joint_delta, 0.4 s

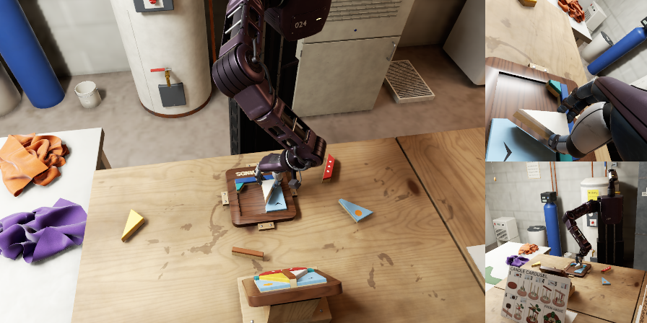R joints 90 38 -136 91 100 -79 -167, 384 -275 63, 0 0 -100, -82 -57 0, 25, tips 13 20 104, 20 59 106, 5 56 105, -9 36 47, -18 35 42. Torso joints 803. Base. Camera 858 -613 874, -55 30 -78, 47 88 0

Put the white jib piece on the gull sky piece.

R485494499491490510504486t502516496i498489497m500495499r500500500l500500500 B500500500
